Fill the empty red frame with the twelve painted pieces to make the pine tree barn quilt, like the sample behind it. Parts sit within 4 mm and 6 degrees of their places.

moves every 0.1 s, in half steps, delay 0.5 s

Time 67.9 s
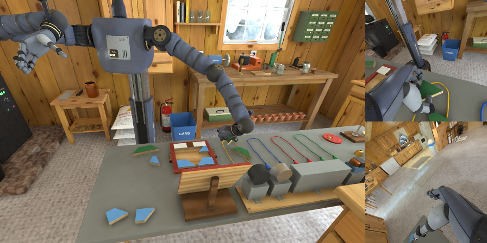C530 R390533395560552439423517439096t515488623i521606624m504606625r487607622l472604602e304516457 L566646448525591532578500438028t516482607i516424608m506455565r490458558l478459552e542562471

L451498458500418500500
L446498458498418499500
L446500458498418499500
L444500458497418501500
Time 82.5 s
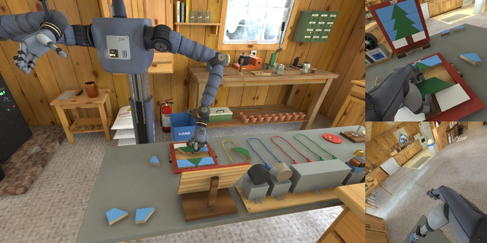C530 R390533396560552439423517439096t515488623i521606624m504606625r487607622l472604602e304515457 L514654433463593494483500599025t516480607i516426608m506455563r490457556l478458551e551553510

Lt500502500i500499500
L499498502t499503500i500497500
L497488501t499504500i499495500
L493478496497502501500m500501504r500500503l500501503
L466466487499510502500i499499500m500501506r500501504
L436460477500516500500t500501500m500500506r500502507l501502506
L415470466500520500500m500500506e505494438
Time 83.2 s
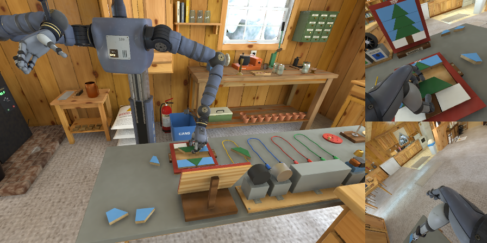C530 R390533396560552439423517439096t515488623i521606624m504606625r487607622l472604602e304516457 L514654433463593494483500599025t516480607i516426608m506455563r490457556l478458551e551553510

L407488463500522500500m500500505r500499503l500500503e495518442
L404496464500524500500m500501504r500500502l500500502e489532445
L402498464500526500500r500500502e480544446
L395502462500526500500m500500501r500501502e474554449
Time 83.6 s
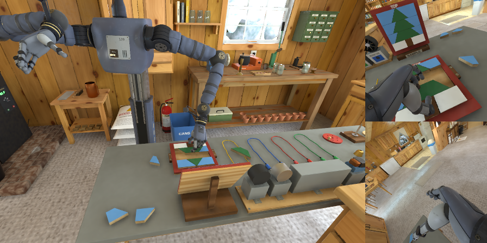C530 R390533396560552439423517438096t515488623i521606624m504606625r487607622l472604602e304516457 L513651433462592493484501599031t516484607i516421608m506456565r490458558l478459552e552550509

L394514461500526500500l501500501e464564445
L397528461500526500500
L422532470500520500500
L459524483500510500500
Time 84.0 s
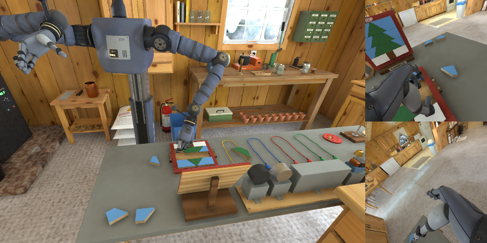C530 R390533395560552439423517439096t515488623i521606624m504606625r487607622l472604602e304515457 L492647425462592500502500600031t516485607i516422608m506456573r490459564l478460558e552552496

L487514494
hold
hold
hold
